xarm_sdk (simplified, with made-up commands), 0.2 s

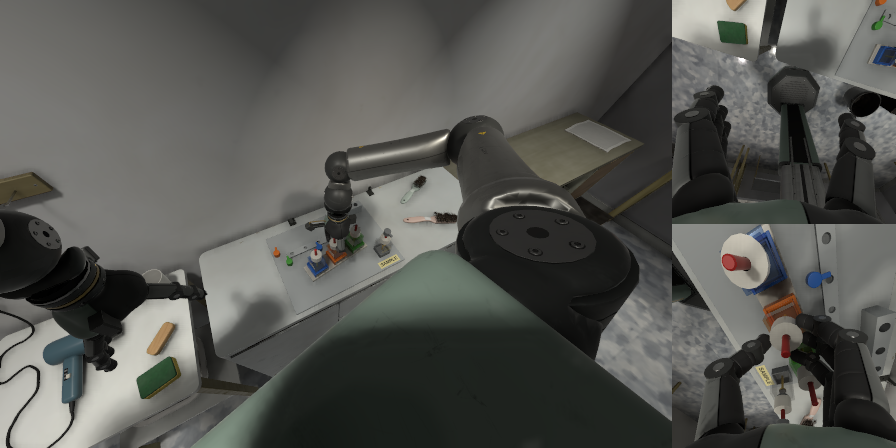R 446 -322 121, 3 -1 -100, 92 -40 3, 33, tips 0 -23 144, 23 22 147, 0 27 147, -23 13 144. L 392 124 381, 0 0 -100, 0 -100 0, 126, tips 0 76 145, 23 -74 147, 0 -74 147, -23 -74 147. Base. Head -39 53. Camera 113 -48 803, 46 -38 -80, -63 -78 0
right.set_servo_cartesian([445.8, -321.5, 120.9, 178.4, -0.3, 66.6])
right.set_gripper_position(221)
right.move_thumb(0.0, -23.1, 144.5)
right.move_index(23.0, 22.0, 146.6)
right.move_middle(0.0, 27.4, 147.0)
right.move_ring(-23.0, 13.5, 143.8)
left.set_servo_cartesian([391.6, 124.0, 380.6, -180.0, 0.1, 0.1])
left.set_gripper_position(850)
left.move_thumb(0.0, 75.7, 144.9)
left.move_index(23.0, -74.1, 146.5)
left.move_middle(0.0, -74.1, 146.5)
left.move_ring(-23.0, -74.1, 146.5)
base.move(0.0, 0.0, 0.0)
head.move(-38.9, 53.1)

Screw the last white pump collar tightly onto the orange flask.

right.set_servo_cartesian([445.5, -322.3, 120.9, 178.5, -0.4, 78.1])
right.set_gripper_position(318)
right.move_thumb(0.0, -32.7, 144.5)
right.move_index(23.0, 30.6, 146.6)
right.move_middle(0.0, 35.0, 147.0)
right.move_ring(-23.0, 26.5, 145.8)
left.set_servo_cartesian([391.5, 124.0, 380.7, -180.0, 0.2, 0.1])
base.move(-0.1, -0.2, 0.0)
